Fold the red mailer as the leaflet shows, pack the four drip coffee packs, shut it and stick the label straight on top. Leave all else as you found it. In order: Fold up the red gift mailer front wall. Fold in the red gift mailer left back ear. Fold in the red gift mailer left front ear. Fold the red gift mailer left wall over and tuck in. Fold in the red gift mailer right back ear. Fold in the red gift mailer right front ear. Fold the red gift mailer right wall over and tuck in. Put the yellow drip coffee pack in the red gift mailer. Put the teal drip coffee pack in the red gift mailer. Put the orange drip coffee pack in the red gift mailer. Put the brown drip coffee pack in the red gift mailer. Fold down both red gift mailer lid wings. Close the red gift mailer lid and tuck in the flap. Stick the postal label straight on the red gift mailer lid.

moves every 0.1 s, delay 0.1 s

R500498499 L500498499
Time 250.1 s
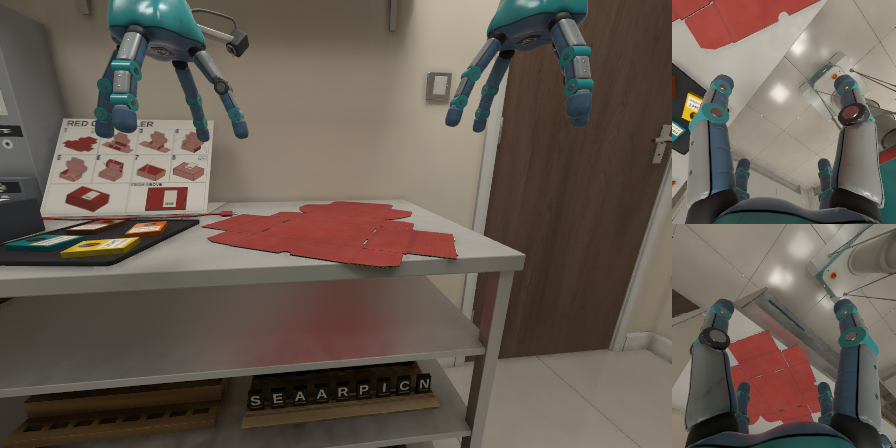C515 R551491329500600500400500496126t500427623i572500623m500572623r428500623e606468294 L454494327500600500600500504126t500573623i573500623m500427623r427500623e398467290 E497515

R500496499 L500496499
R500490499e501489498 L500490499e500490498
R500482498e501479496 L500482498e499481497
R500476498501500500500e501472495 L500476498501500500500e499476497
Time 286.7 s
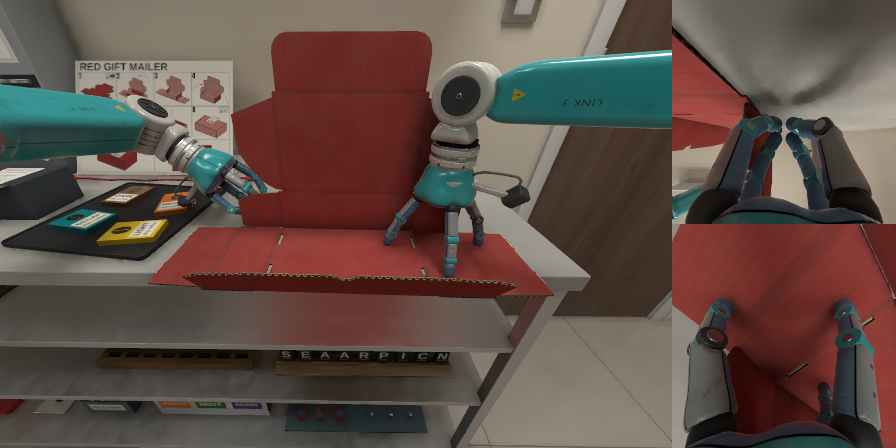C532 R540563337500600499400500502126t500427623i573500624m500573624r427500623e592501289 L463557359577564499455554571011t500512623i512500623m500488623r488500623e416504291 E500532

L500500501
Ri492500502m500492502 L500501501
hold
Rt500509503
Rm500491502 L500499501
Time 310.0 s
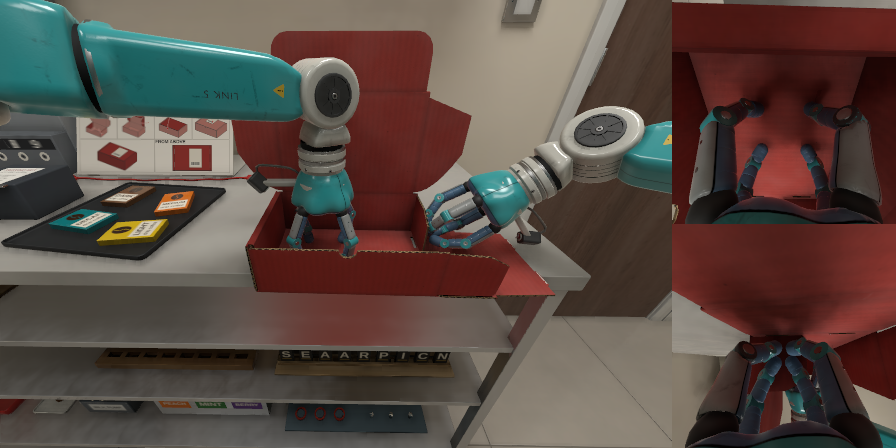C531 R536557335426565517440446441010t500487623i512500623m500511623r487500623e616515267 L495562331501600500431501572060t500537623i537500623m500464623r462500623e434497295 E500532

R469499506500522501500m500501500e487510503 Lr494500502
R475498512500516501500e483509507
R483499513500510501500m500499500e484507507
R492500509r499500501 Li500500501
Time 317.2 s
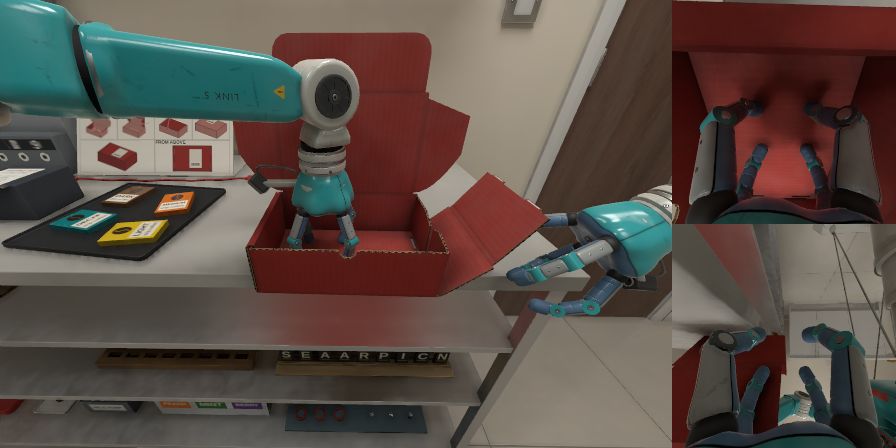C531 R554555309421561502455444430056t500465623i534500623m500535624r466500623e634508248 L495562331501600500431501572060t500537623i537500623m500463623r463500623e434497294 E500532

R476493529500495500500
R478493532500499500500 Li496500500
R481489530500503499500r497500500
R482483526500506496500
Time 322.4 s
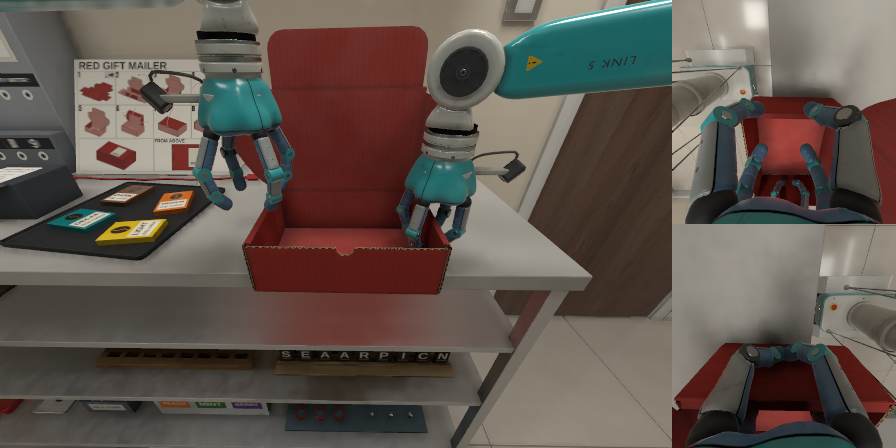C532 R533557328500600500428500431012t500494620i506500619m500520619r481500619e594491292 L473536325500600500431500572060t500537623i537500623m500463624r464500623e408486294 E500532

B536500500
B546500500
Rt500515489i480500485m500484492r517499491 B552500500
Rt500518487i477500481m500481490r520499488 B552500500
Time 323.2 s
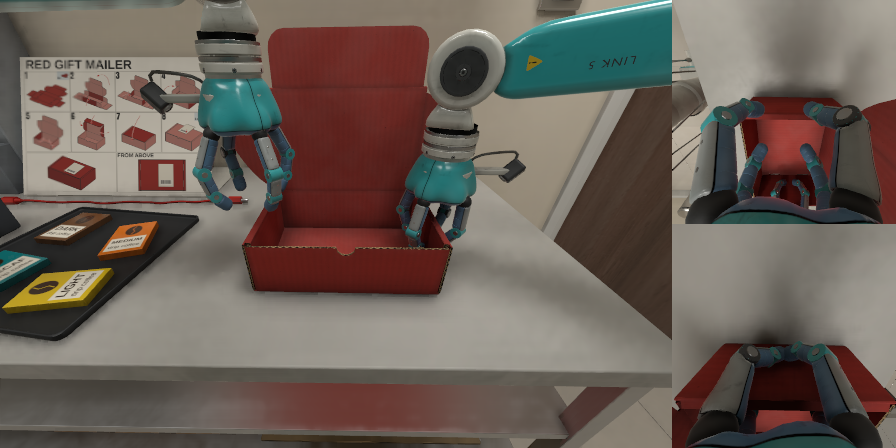C532 R533557328500600500428500431012t500494620i506500619m500520619r481500619e594491290 L473536325500600499431500572060t500537623i537500623m500463624r464500623e408486293 E500532

hold
hold
hold
hold
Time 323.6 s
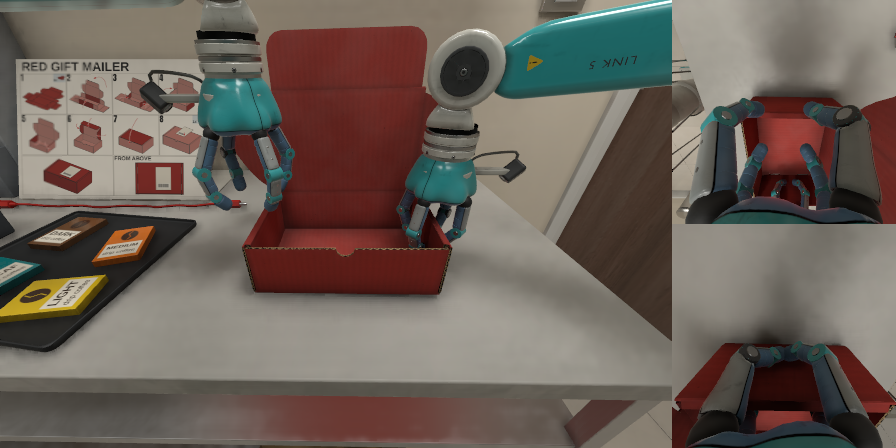C532 R533557328500600500428500431012t500494620i506500619m500520619r481500619e594491292 L473536325500600500431500572060t500537623i537500623m500463624r464500623e408486294 E500532

hold
R497498506 B500500500
R493499514500499500500
R491499518t500515489i480500485m500484493r517499491
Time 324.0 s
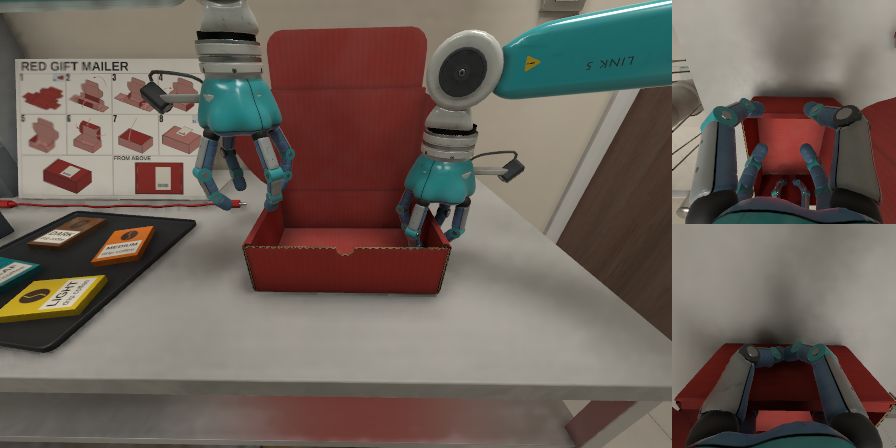C532 R533557330500600500428500431012t500494620i506500619m500520619r481500619e593491292 L473536325500600500431500572060t500537623i537500623m500463624r464500623e408486294 E500532

R493498516500499500500t500514490i481500487m500486494r515499492
R496500509r515499492
R499504502t500515489i480500485m500484492r517499491
R501506500501500500500t500514490i481500486m500486493r515499492
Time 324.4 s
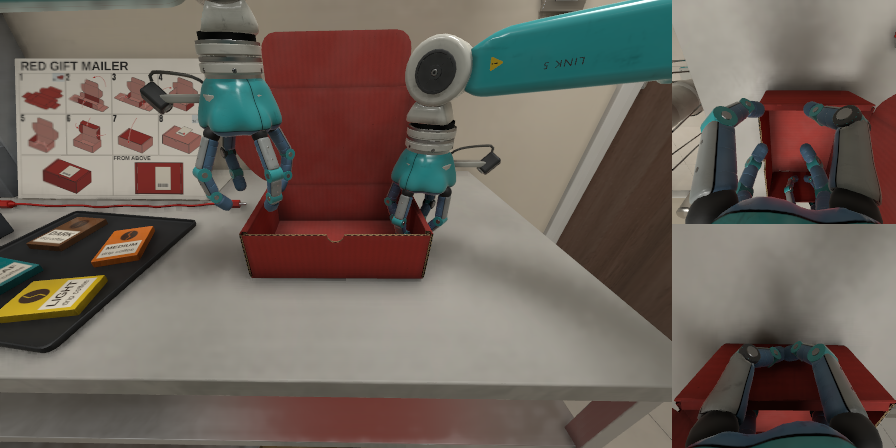C532 R530557336500600499429500430012t500494620i506500619m500520619r481500619e587491294 L473536325500600500431500572060t500537623i537500623m500463624r464500623e408486294 E500532

R501506499r515499492
R501507499t500516488i478500483m500482491r519499490
Rt500519485i475500479m500479488r522499486
Rt500521483i473500476m500476485r525499484
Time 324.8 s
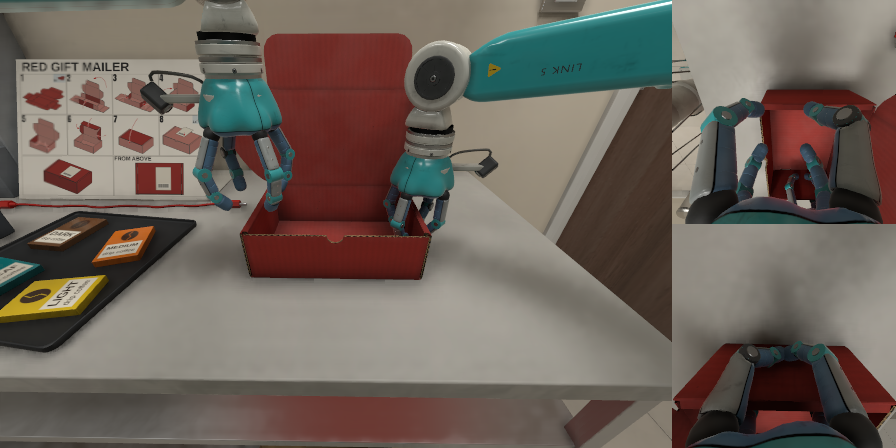C532 R530558337500600501429500430012t500495620i506500619m500520619r481500619e587491294 L473536325500600500431500572060t500537623i537500623m500463624r464500623e408486295 E500532

Rr525499484
Rt500516488i478500483m500481490r519499489
R501507499t500506496i492500495m500493497r507500497
R501508499t500499500i501500500m500501500r499500500
R501509499t500498500i502500500m500502500r498500500
Rt500497500i503500500m500504500r496500500
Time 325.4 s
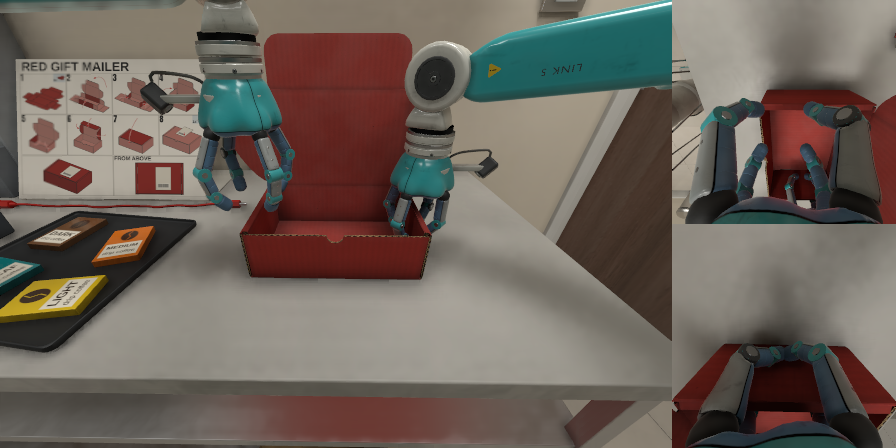C532 R530558337500600501429500430013t500494620i507500619m500520619r481500619e587492294 L473536325500600500431500572060t500537623i537500623m500463624r464500623e408486294 E500532

R501505499t500496500i504500500m500504501r496500501
R501500499t500485501i512500502m500510502r490500502
R500487498t500482502i513500503m500513503r487500503
R499474499t500487502i512500503m500509503r491500503
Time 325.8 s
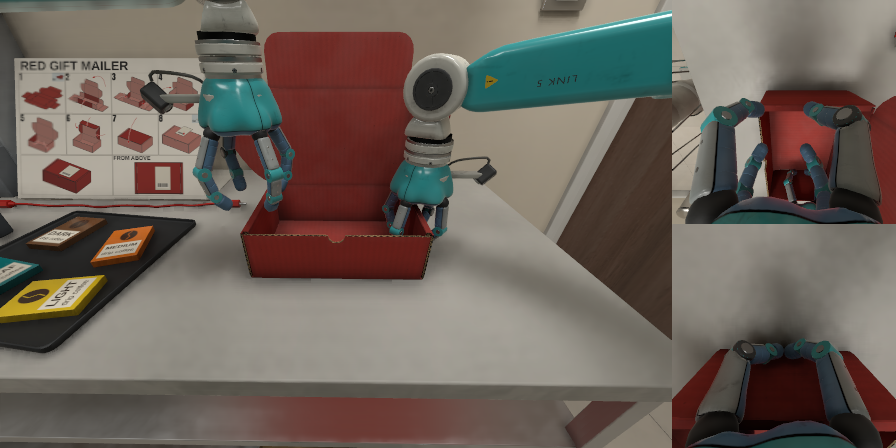C532 R530561336500600500429500430024t500488621i512500619m500525620r476500620e586493293 L473536325500600500431500572060t500537623i537500623m500463624r464500623e408486294 E500532

R499469499t500495501m500502502r497500502
R499468499t500500501i504500501m500496501r503500501
R500468499m500494501r506500501
R502471499m500493500r507500500
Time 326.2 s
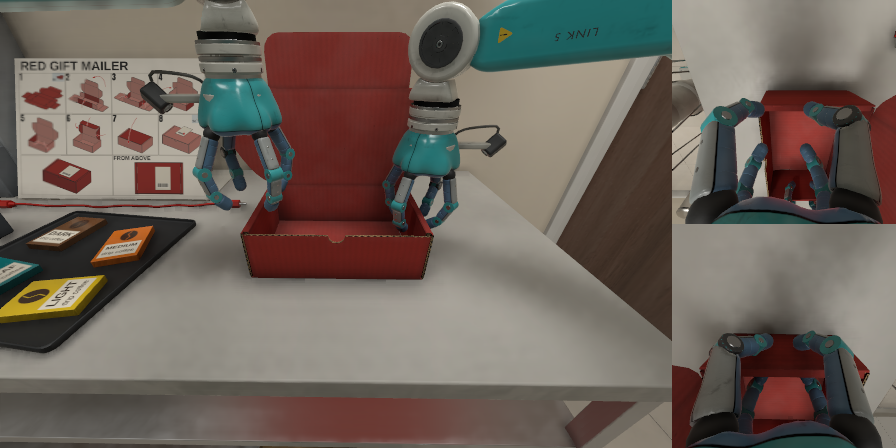C532 R530549336500600500429500430044t500475623i523500622m500532623r468500623e588487294 L473536325500600500431500572060t500537623i537500623m500463624r464500623e408486294 E500532

R507483499i501500501m500494500
R510495499
R508505499r502500500
R502509499
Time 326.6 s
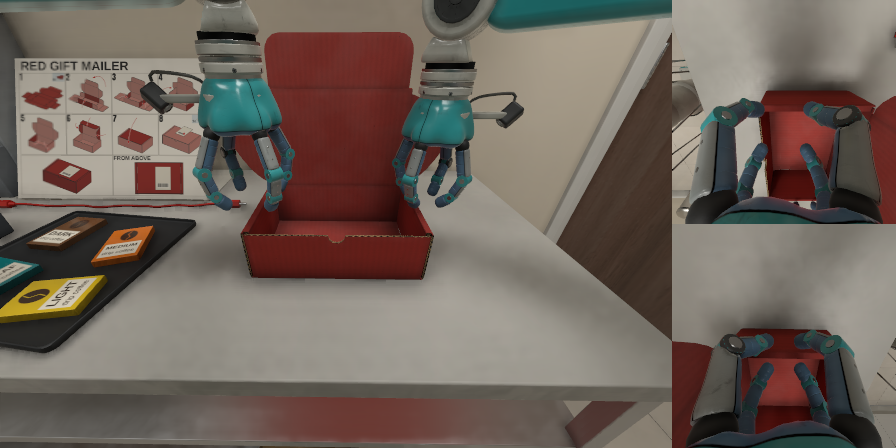C532 R533542336500600500429500430036t500476623i524500623m500526623r474500623e591483294 L473536325500600500431500572060t500537623i537500623m500463624r464500623e408486294 E500532

R500511499
R500513499
R501513499
R502510499m500501502
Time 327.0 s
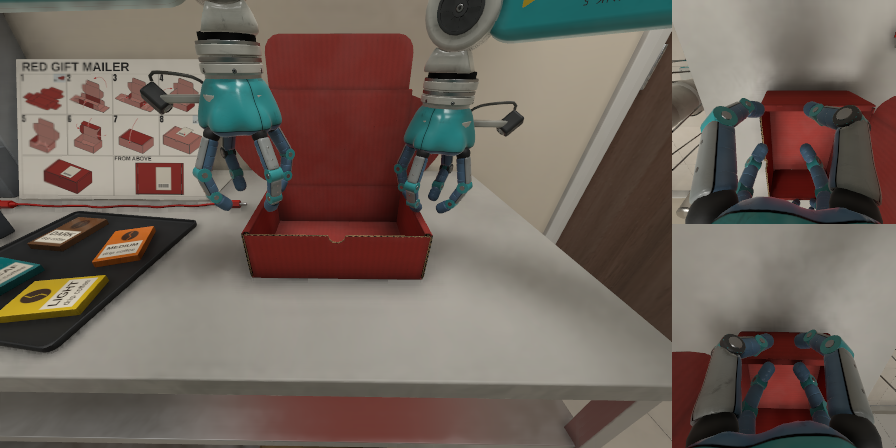C532 R533544337499600501429500430035t500476623i524500623m500524622r476500622e591484294 L473536325500600500431500572060t500537623i537500623m500463624r464500623e408486295 E500532

R502500498r499500502
R502490498m500502503
R501489499r499500502
R500492499m500501500r500500501
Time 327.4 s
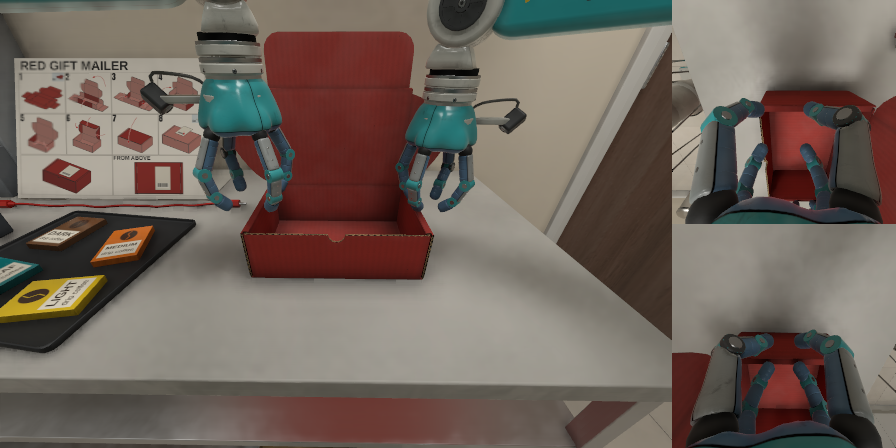C532 R533542336500600500429500430036t500476623i524500623m500525623r475500623e592483294 L473536325500600500431500572060t500537623i537500623m500463624r464500623e408486294 E500532

Rm500499499r500500499
hold
R501497497t500498500i502500500m500501500r498500499
R507487484m500502500r498500500
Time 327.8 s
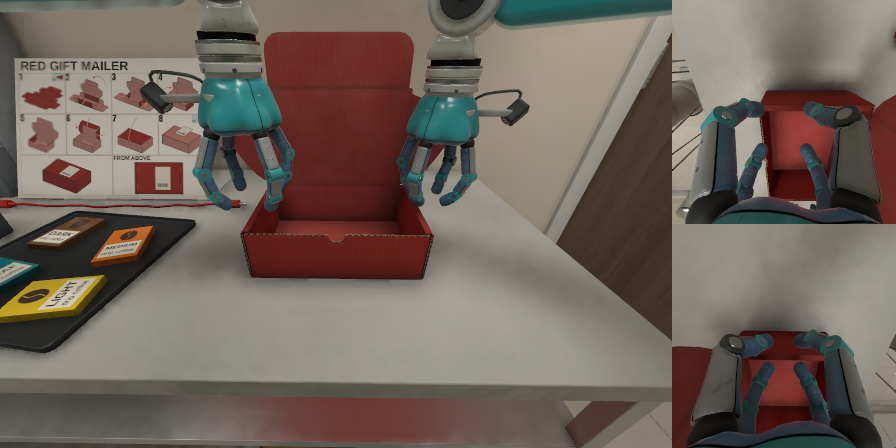C532 R533541336500600500429500430036t500476623i524500623m500525623r475500623e592482294 L473536325500600500431500572060t500537623i537500623m500463624r464500623e408486294 E500532

R516478472
R526478469
R533482472
R538486476
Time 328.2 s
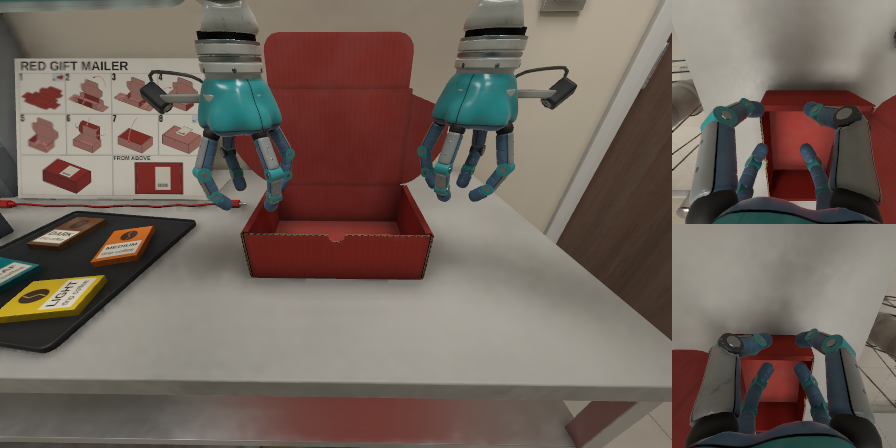C532 R540534327500600501429501430039t500474623i526500623m500527623r474500623e602479290 L473536325500600500431500572060t500537623i537500623m500463624r464500623e408486294 E500532

R538489480
R524493488
hold
R500499500
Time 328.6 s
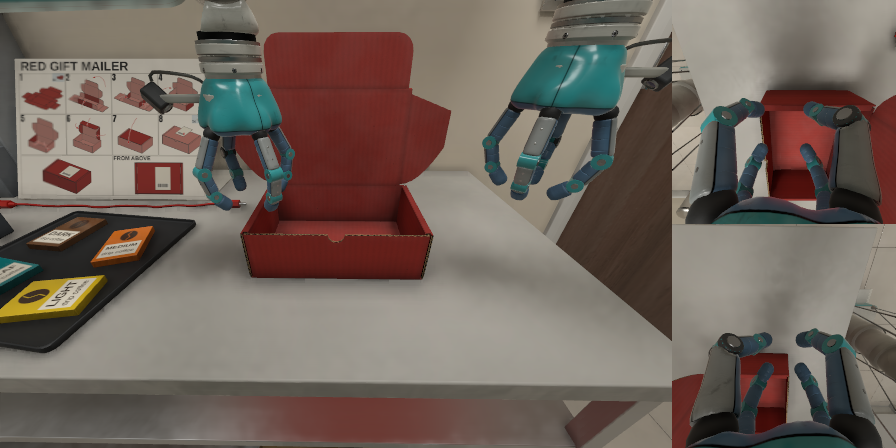C532 R554530318500600501429500430040t500474623i526500623m500527623r474500623e616475282 L473536325500600500431500572060t500537623i537500623m500463624r464500623e408486294 E500532

hold
E503500
E519500
E548500
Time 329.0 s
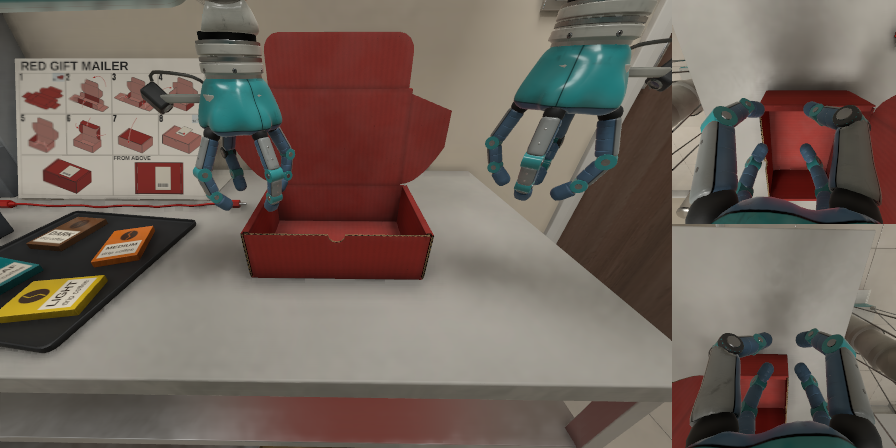C532 R555530318500600500429500430040t500474623i526500623m500527623r474500623e616475281 L474536325500600500431500573060t500537623i537500623m500463624r464500623e409486294 E500532

E579500
E598500
E598500
E577500
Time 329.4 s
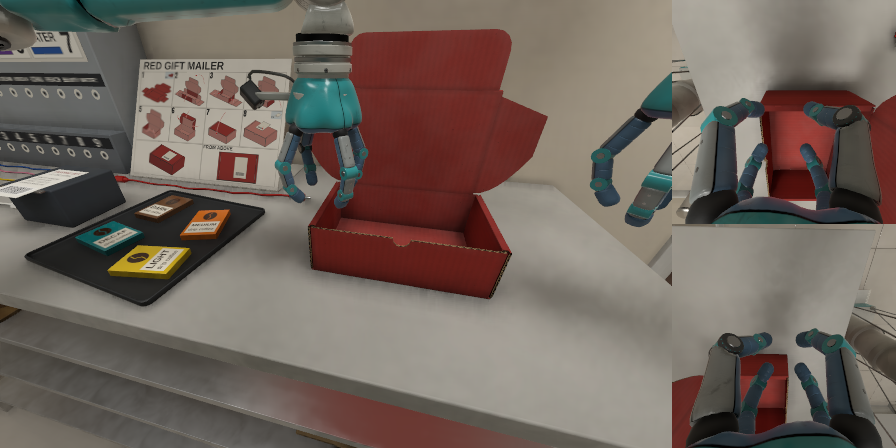C532 R577530299500600500412500452040t500474623i526500623m500527623r474500623e627475247 L502536329500600500454500589060t500537623i537500623m500463624r464500623e430486317 E516532

hold
hold
hold
hold
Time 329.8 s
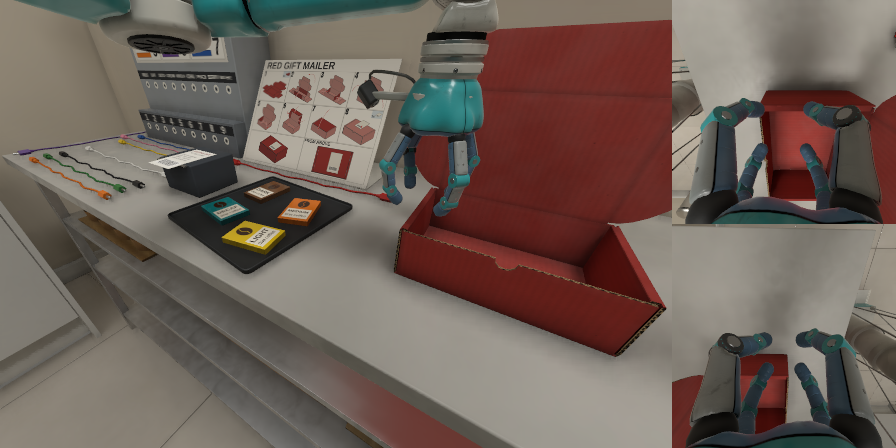C532 R593530277500600500403500477040t500474623i526500623m500527623r474500623e627475213 L528536325500600500479500598060t500537623i537500623m500463624r464500623e456486331 E531532

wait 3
Lt500501500i502500500m500499500r498500501
Lt500508502i513500502m500492502r485500502
Lt500520503i536500499m500479502r469500501
Lt500530501i549500491m500470501r455500494
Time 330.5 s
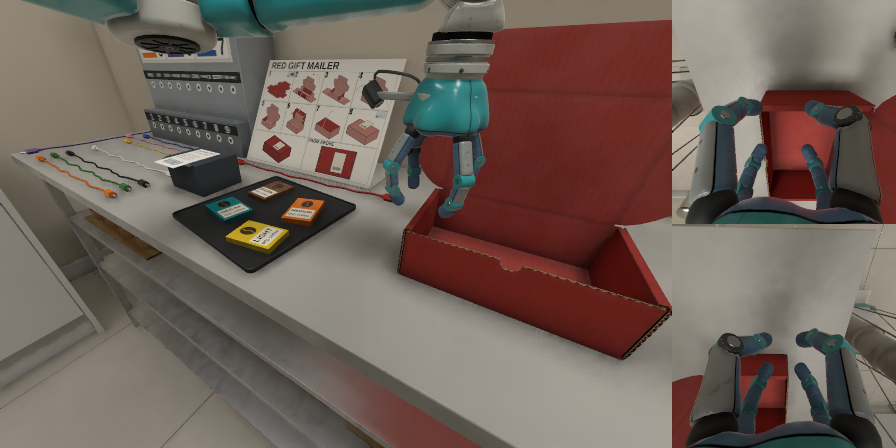C532 R594530276500600500403500477040t500474623i526500623m500527623r474500623e627475212 L528536324500600500479500598068t500541624i543500624m500460625r457500625e457486332 E531532

Lt500528498i545500485m500471498r459500488
Lr468500484
Li515500490
Li508500494r489500492
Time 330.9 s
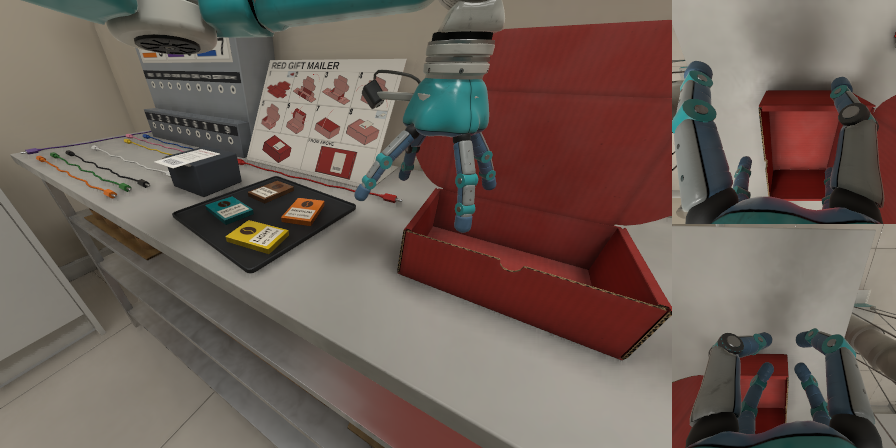C532 R594530276500600500403500477040t500474623i526500623m500527623r474500623e627475212 L528536324500600500479500598126t500571624i590500613m500429624r411500614e457486332 E531532

hold
L488499502500505500500t500492500m500506500
L459501509500518500500t500487500m500512500
L434503516500529500500
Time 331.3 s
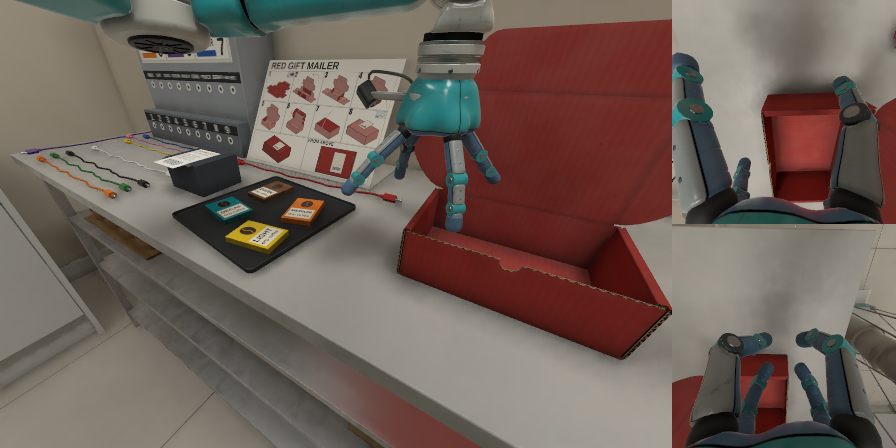C532 R594530276500600500403500477040t500474623i526500623m500527623r474500623e627475212 L524536325500600500486500599124t500568624i596500608m500431624r403500608e454486332 E531532

L425504517500532500500t500491499m500510499
L426506516500530500500t500494500m500510499
L427509516500525500500t500495500m500509500
L428514516499517500500t500495500m500504500
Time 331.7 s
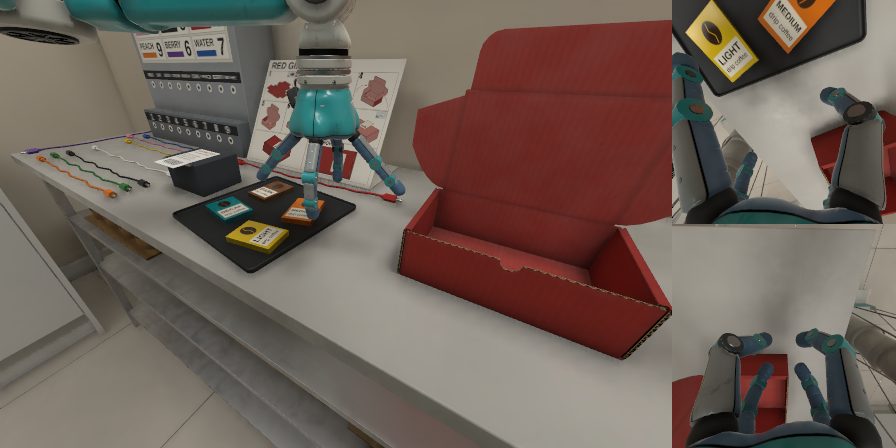C532 R594530276500600500403500477040t500474623i526500623m500527623r474500623e627475212 L492539333501600500531499595098t500556623i596500608m500444623r404500608e423484334 E531532

L429521515499506500500t500498500m500503500
L442522511500499501500t500494501i498500502m500517499r502500501
L470514505t500499500i501500500m500502500r501500500
L492506501500499500500m500503500
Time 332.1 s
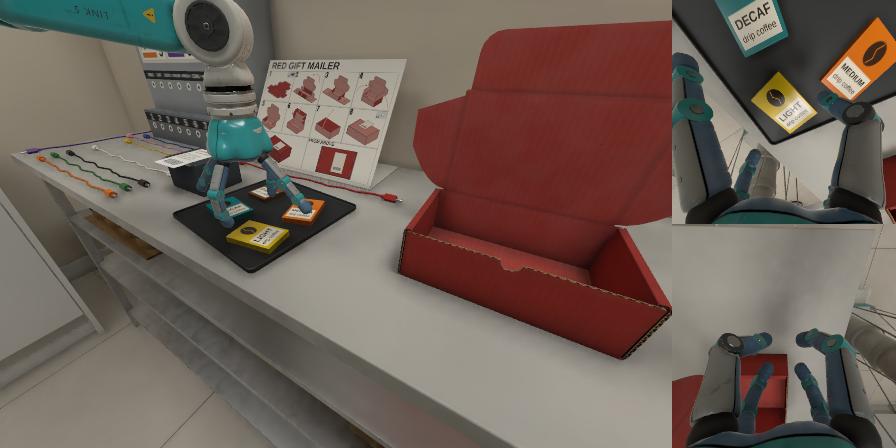C532 R594530276500600500403500477040t500474623i526500623m500527623r474500623e627475212 L465548339500600500539500592084t500552624i596500609m500454623r405500609e397480325 E531532

Lt500500499m500493500r498500499
L500499500r499500500
Lt500499500
Lr500500501
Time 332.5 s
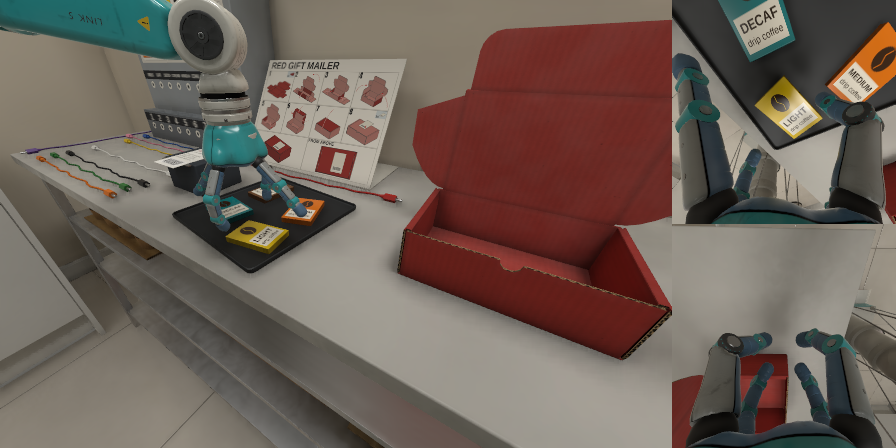C532 R594530276500600500403500477040t500474623i526500623m500527623r474500623e627475212 L465549339501600500539500592087t500551623i595500609m500450623r403500608e395480324 E531532

L500503501t500493500i501500499m500507500
L499513503500501500500t500488500m500512500
L499521504500502500500m500512500
L499524503500502500500t500489500m500512500
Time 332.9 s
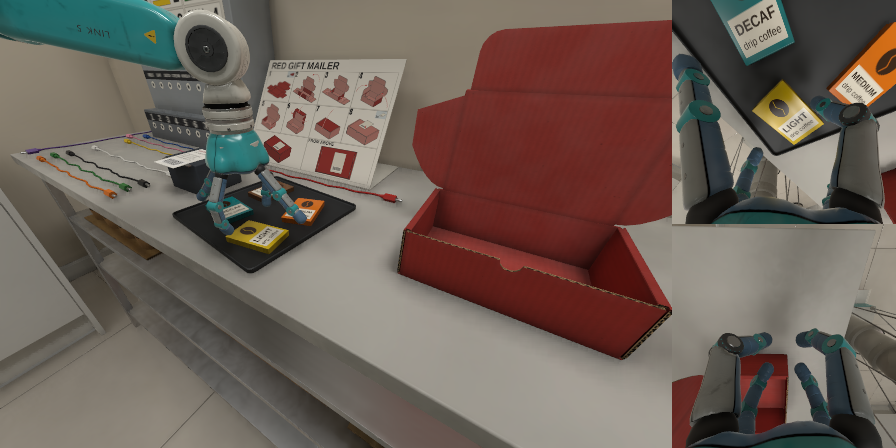C532 R594530276500600500403500477040t500474623i526500623m500527623r474500623e627475212 L464553340500600500540500592073t500543623i595500610m500457623r405500610e396481325 E531532

L500521502t500499500m500503500
L500515500t500494499i500500499m500509498r500500499
L500508499t500495500i501500499m500505500r499500499
Lt500494499m500507499
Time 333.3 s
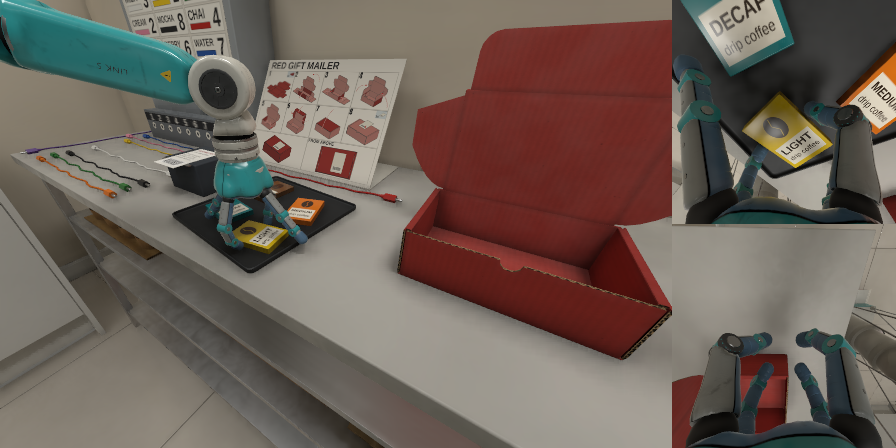C532 R594530276500600500403500477040t500474623i526500623m500527623r474500623e627475212 L465561341500600500541500591058t500537623i594500611m500465622r406500611e397486325 E531532

L499501499t500491498i499500500m500513497r501500500
Lt500486496i497500502m500520494r503500502
Lt500487496i495500504r505500504
Lt500486496i496500503m500520494r504500503
